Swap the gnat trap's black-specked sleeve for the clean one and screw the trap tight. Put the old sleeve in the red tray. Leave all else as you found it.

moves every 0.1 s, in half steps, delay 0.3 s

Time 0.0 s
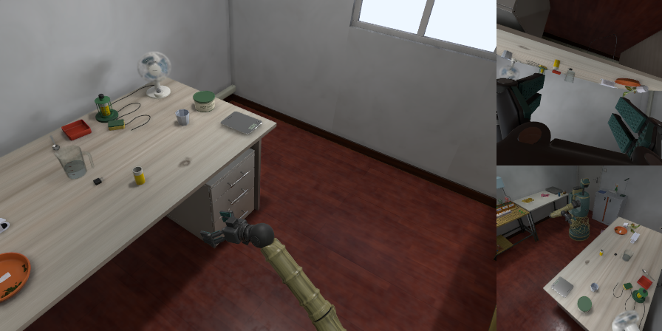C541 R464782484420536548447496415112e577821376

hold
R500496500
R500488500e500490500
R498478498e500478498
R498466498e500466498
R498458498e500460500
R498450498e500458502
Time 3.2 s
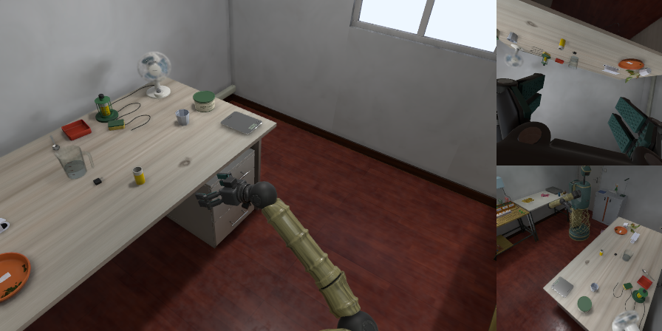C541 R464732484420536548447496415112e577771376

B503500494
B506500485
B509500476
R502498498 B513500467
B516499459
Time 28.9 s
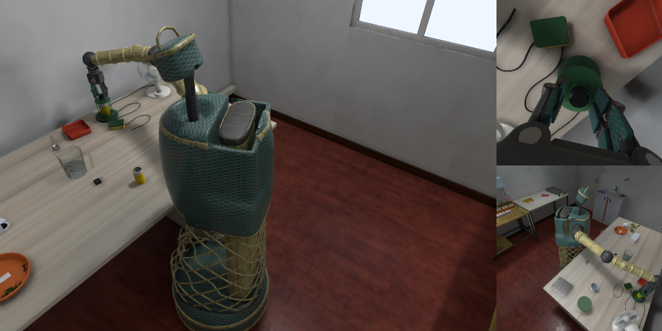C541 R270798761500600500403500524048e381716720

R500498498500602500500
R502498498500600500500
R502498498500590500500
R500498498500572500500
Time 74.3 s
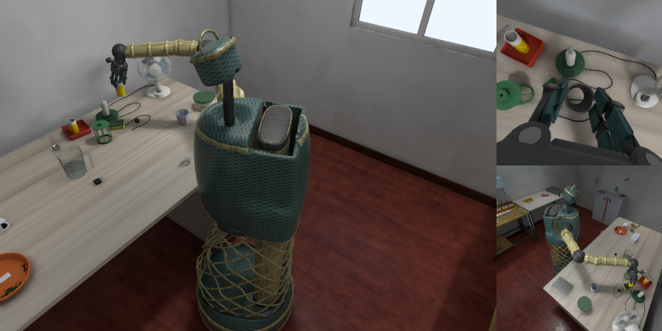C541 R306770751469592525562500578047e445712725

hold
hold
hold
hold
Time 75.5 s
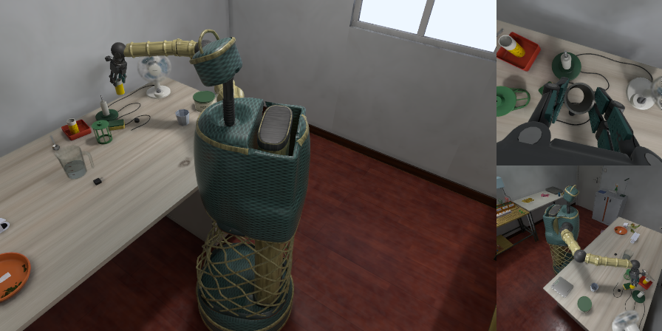C541 R305770754469591526563500578047e443711724

R496502498 B529500500
B541500501
B549500501
B551500500
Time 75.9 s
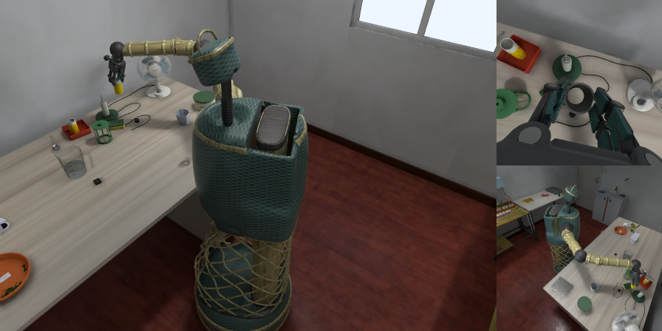C541 R301769754468591526563500578047e440711725

B547500500
B538500501
B526500501
hold
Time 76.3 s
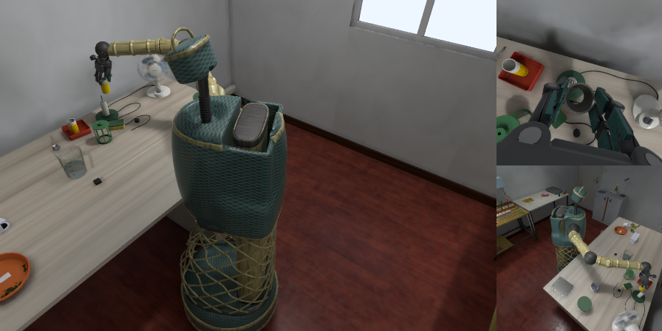C541 R279770759469591526563500578047e420711729

R506492496
hold
hold
hold
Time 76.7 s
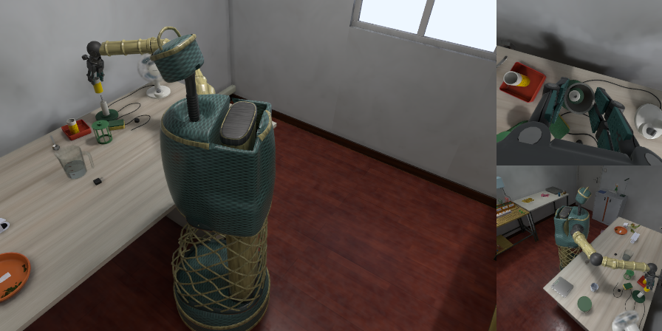C541 R270771760469592526563499578047e408711731

hold
hold
hold
hold
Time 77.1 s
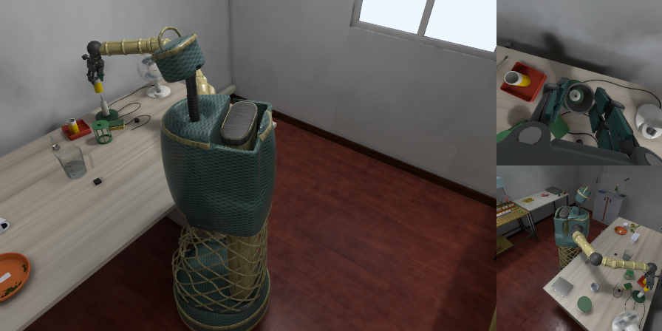C541 R270770760469592526563500578047e408711731

hold
R502514498
R504530498
R504550500
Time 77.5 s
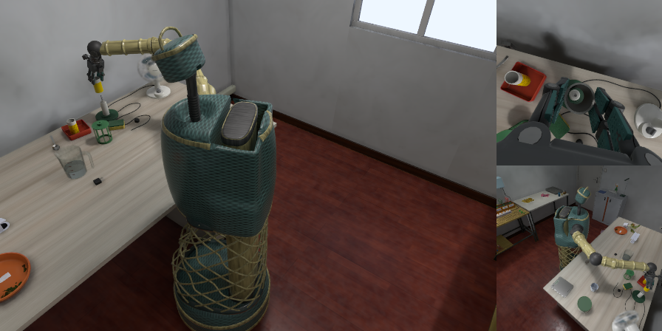C541 R270770760469591526563500578047e408711731

R504562502
R502564500
R502562498
R502552498
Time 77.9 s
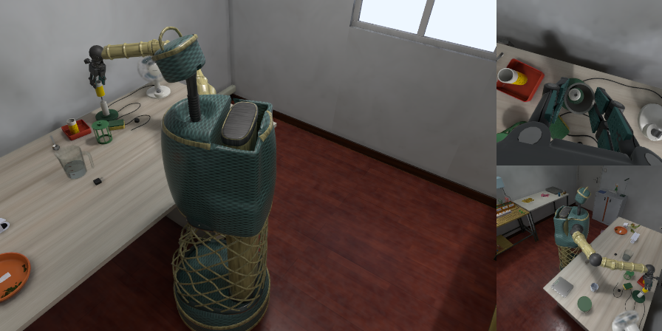C541 R271778760469591526563500578047e409714732

R502546498
R500544498
R500548498
R500556498
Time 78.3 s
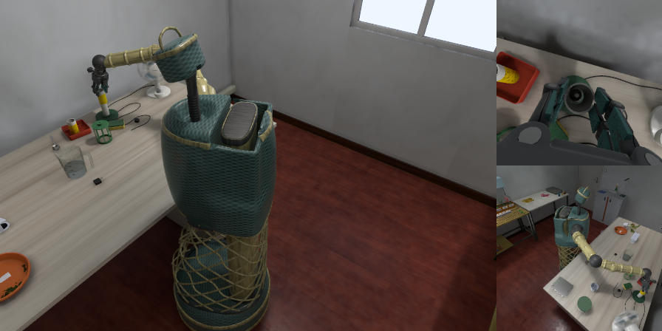C541 R272792760469591526563500578047e408718732

R500560498
R500552498
R500540498
R502526498
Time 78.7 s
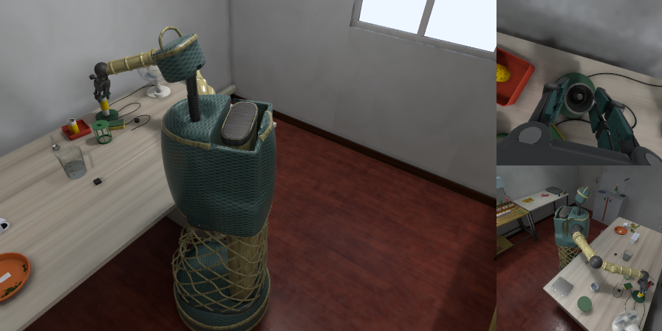C541 R272804760469591526563500578047e406721732

R502516498
R502506498
hold
hold
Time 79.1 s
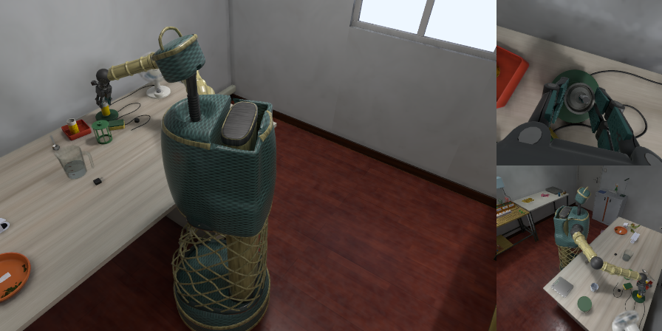C541 R271812760468591526563500578047e404724732

R502502500
R502500500500500500520
hold
hold
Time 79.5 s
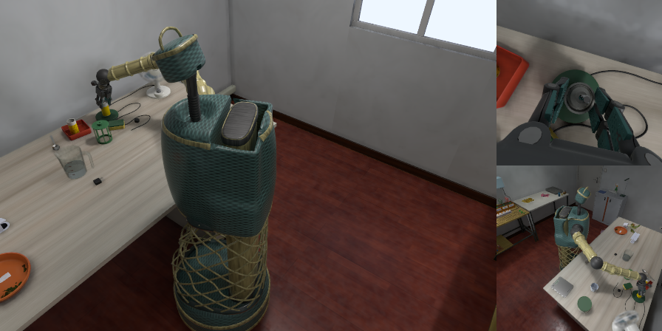C541 R271812760468591526563500578047e404725732

hold
hold
hold
hold
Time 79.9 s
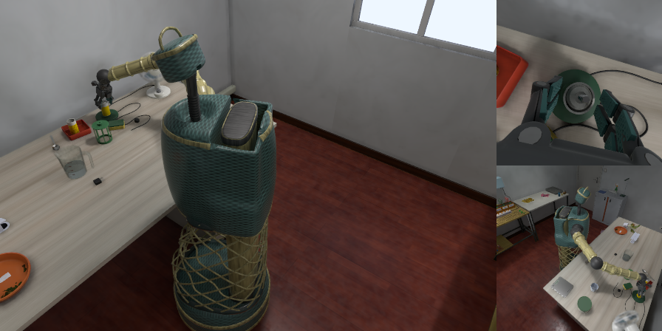C541 R272812760468591526563500578067e405725732

R500486498
R500470498
R500446498
R500428496e512482503
R503422486498500498500e512482503
